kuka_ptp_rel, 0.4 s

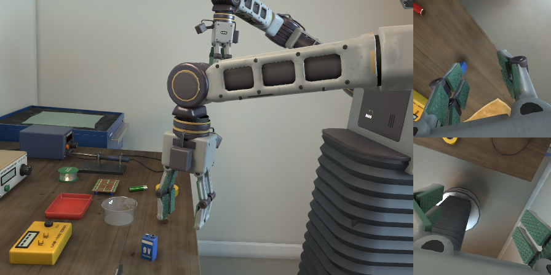R joints 124 40 -104 93 -64 97 -129, 562 -166 339, 0 0 -100, 0 -100 0, 112. L joints 110 46 -121 80 -73 76 -86, 660 333 109, 0 -1 -100, -91 40 0, 57. Torso joints 281. Camera 695 908 389, -11 -97 -23, -99 8 10

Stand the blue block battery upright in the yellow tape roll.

L: PTP_REL {A1 -0.64, A2 -2.08, A3 0.73, A4 -2.69, A5 0.72, A6 0.61, A7 -0.53}
L: GRIP(58.0)
